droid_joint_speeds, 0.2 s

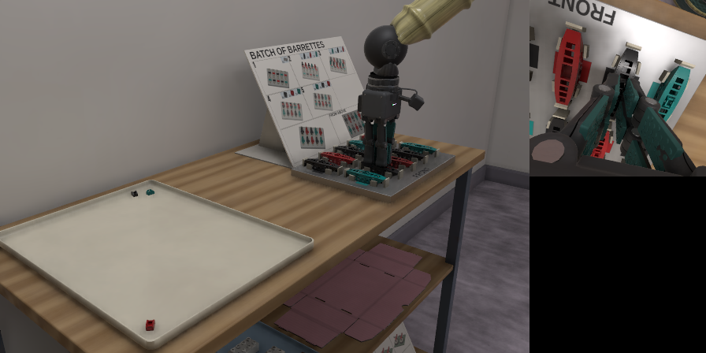R joints 152 59 1 122 -79 -51 42, 556 -472 58, 0 0 -100, 9 100 0, 9. Torso joints 598. Base. Camera 157 535 411, 53 -77 -35, -82 -57 -1

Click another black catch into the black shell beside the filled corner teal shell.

[0.17, -0.02, -0.05, 0.03, 0.09, -0.07, -0.05, 1.00, 0.000, 0.000, 0.000, 0.00]
